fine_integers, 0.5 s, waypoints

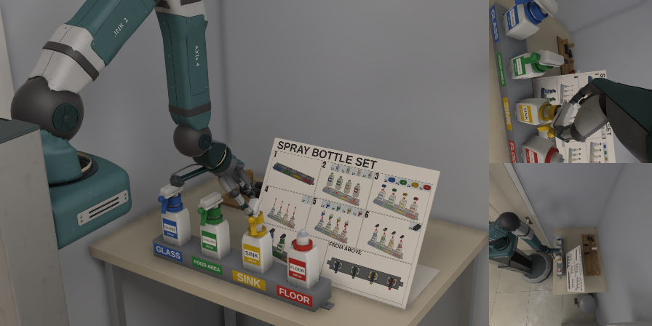R 498 -82 202, 20 -47 -86, 90 44 -3, 33, tips 15 13 124, 15 78 125, 6 45 63. Base. Camera -683 -942 889, 75 55 -38, 58 -81 -4
49800,-8157,20201,14074,22783,-4223,3320,1470,1340,12443,1532,7843,12542,628,4478,6262,0,0,0

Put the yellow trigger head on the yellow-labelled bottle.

50051,-8706,19827,14184,22720,-4257,1802,1494,2428,12348,1601,6791,12409,625,4480,6254,-27,0,1
